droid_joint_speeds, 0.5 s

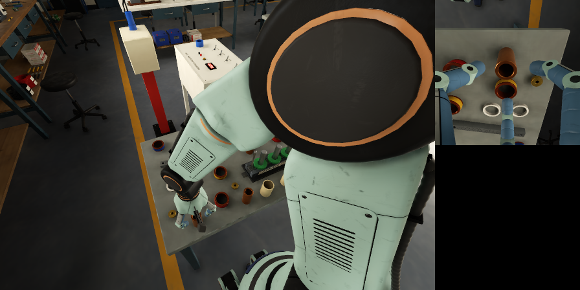R joints -29 10 136 -8 27 -25, 272 156 113, 0 0 -100, 50 87 0, 67, tips 0 -42 146, 36 21 146, -36 21 146. Torso joints 282. Base. Camera 43 178 709, 59 -27 -76, -42 -91 0

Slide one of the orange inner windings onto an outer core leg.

[0.03, 0.29, 0.04, -0.12, -0.33, 0.09, 0.65, 0.000, 0.018, 0.000, -0.015, -0.009, 0.000, 0.017, -0.010, 0.000, 0.000, -0.001, 0.000, 0.000]
